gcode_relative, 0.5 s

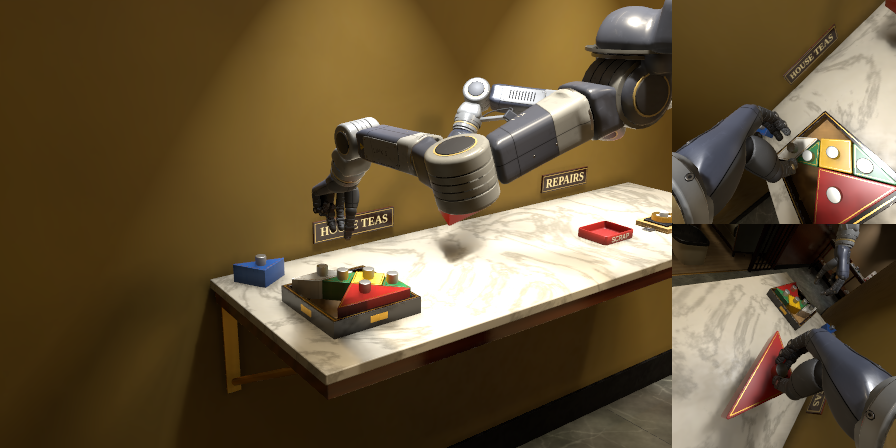R 573 -89 161, 0 0 -100, -10 100 0, 16, tips 15 31 124, 24 62 126, 6 61 126, -10 43 56, -22 41 51. L 578 307 161, 1 -1 -100, -91 41 -1, 37, tips 15 -20 124, 24 -73 125, 6 -72 125, -10 -41 65, -22 -39 59. Base. Camera -330 1290 615, 65 -69 -31, -73 -68 -1

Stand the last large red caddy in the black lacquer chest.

T1 G91 G1 X-0.3 Y-2.2 Z-0.1 A0.1 B0.0 C0.0 S0.6
T2 G91 G1 X-0.2 Y-2.1 Z1.2 A-0.2 B0.0 C0.0 S37.7
M100 (base) 13.0 34.2 0.1
